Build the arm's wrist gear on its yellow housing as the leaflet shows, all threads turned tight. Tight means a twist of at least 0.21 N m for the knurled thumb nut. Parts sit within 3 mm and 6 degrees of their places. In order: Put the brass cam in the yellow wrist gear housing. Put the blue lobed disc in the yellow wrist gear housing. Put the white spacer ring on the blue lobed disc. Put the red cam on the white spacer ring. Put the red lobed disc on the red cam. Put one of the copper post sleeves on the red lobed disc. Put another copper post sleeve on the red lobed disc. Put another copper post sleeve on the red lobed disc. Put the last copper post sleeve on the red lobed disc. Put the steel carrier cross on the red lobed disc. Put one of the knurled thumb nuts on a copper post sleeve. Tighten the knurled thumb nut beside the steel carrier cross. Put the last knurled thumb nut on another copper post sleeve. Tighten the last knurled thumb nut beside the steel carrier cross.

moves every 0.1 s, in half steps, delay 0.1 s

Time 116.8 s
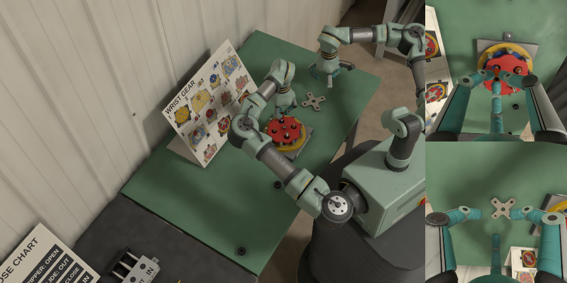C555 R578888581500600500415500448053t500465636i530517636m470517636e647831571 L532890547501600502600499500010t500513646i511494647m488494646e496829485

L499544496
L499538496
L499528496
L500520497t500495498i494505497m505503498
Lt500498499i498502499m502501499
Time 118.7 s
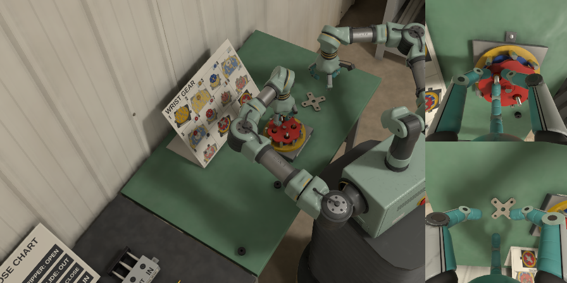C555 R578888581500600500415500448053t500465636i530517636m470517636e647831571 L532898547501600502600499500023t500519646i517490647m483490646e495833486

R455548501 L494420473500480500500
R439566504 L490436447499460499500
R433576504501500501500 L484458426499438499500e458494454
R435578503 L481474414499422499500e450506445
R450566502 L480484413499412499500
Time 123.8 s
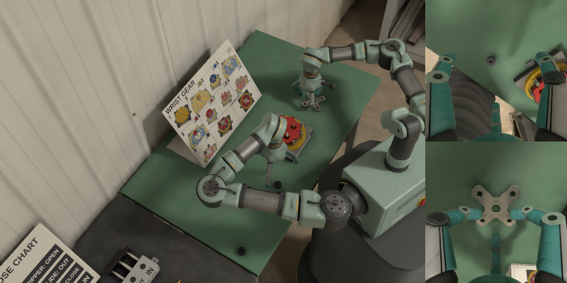C555 R563915582500600500415500448054t500465636i530517636m470517636e633848571 L519888488501600500436500577142t500582647i570459647m429459647e470842441

R503514497t500503498i497498497m504498497
R501508499i498499499m503499499
R501506499t500505498i494497498m506497498
R501506499t500508497i491495497m509495497
Rt500509497i489493496m510494496
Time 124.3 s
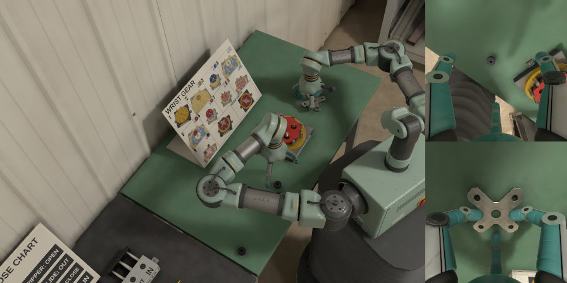C555 R563918582500600500415500448046t500468635i527516634m474515634e633850571 L520888488501600500436500577142t500582647i570459647m429459647e470842441

hold
Rt500508495i491492493m505497496
Rt500509495i490491493m503498497
hold
Ri492489494
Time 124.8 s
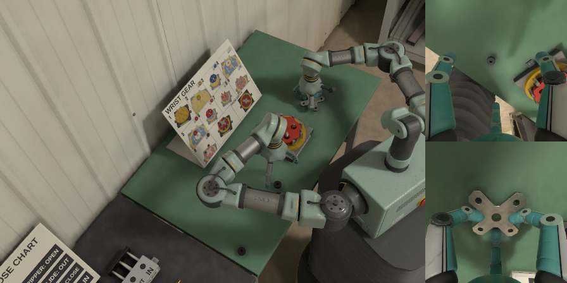C555 R563919582500600500415500448036t500470633i523518633m484509628e633850571 L519888488501600500436500577142t500582647i570459647m429459647e470842441

R501498499t500508496i494489495m499501500
Rt500505498i498491497m496503502
Rt500506497i497490496m497502501
Rt500507497i496489496m499500501
Rt500508496i494489495m502499499
Rt500509496i493488494m503498498
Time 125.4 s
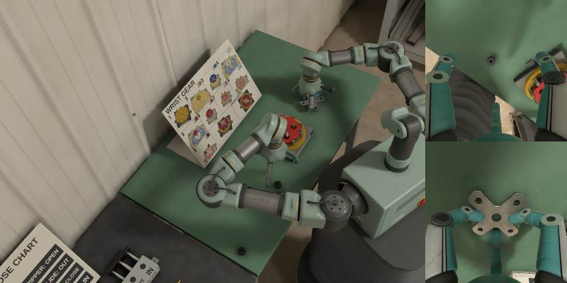C555 R563919582500600500415500448038t500470633i524517633m482510629e632850571 L519888488501600500436500577142t500582647i570459647m429459647e470842441

R501492499i492488494 Lt500492500i493504500m507504500
R501480499 Lt500488500i490506500m510506500
R500456497i492487494 Lt500489500i490506500
R498428491500502500500 Lt500492499i491506499m508505499
R487404480500504500500 Lt500494500i491506500m509505500
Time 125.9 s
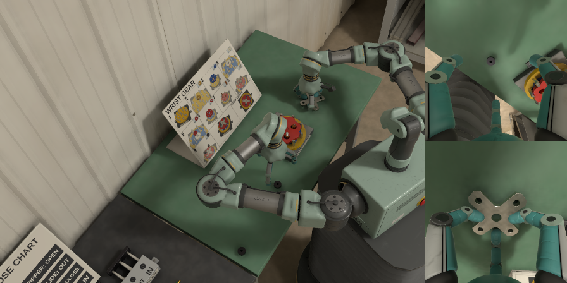C555 R563916582500600500415500448036t500470633i524517633m484509627e633848571 L519888488501600500436501577123t500569647i560465647m439465647e469842441

R471390459500506500500 Lt500495500i490506500m509505500
R452390435500506500500 Lt500494500i489506500m510506500
R436400415500506500500 Lt500493500i490506500m509505500
R424418402500508500500 Lt500492500i490506500m509505500
R417434391500508500500 Lt500492500i490506497m510506500
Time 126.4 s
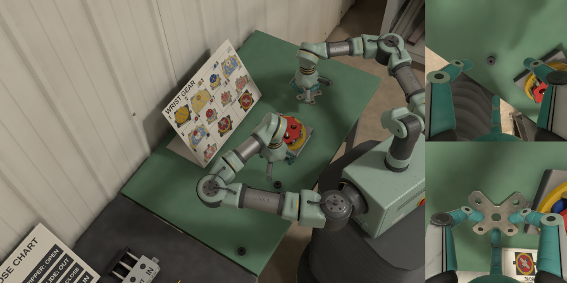C555 R555897572500600500413500451036t500470633i524517633m485509627e625836568 L519888488501600500436500577094t500559647i545475647m453473647e470842441

R413448387500508500500 Lt500492500i489506493m510506497
R412460383499508499500t500510495i493487494 Lt500492500i489506488m510506492
R412474385 Lt500492500i490506489m510506488
R417494391500506500500 Lt500489494i491505493m510506489
R432512410 Lt500488490i497502497m509505493
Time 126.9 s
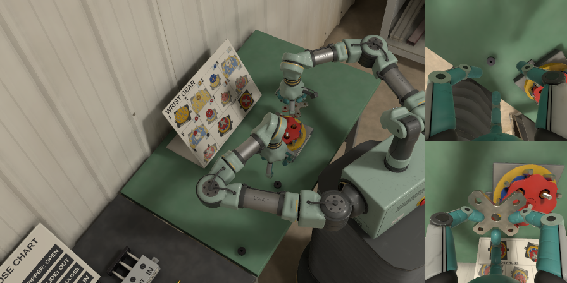C555 R538889550501600500410501456036t500470633i525517633m485509627e606832560 L519888488501600500436500577060t500546647i528484634m470482637e470842441

R453528437499504501500 Lt500488488i497502499m503502497
R476528465 Lt500488491m503502499
R491520484499502501500 Lt500493498i498501499m502501499
Lt500502504i495503498m506503498
Lt500504502i499500500m501500500
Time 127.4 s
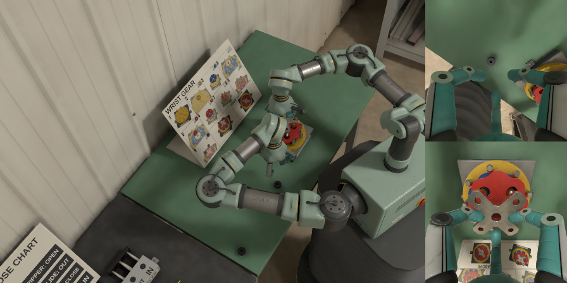C555 R530893540500600500409500458036t500470633i525517633m485509627e599836557 L519888488501600500436500577040t500529635i523487632m476486632e470842441

Lt500499497i501499501
Lt500496496m498499501
R504496499 Lt500496497
R504500499501498501500 Lt500497499
R507506499503494503500
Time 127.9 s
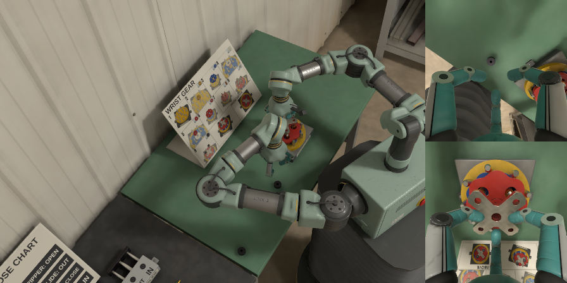C555 R530894540500600500409500458036t500470633i525517633m485509627e599836557 L519888488501600500436500577039t500529633i523487633m477487633e470842441

R506510497504494502500i493486493
R506510497
R504506499
R504502499
hold
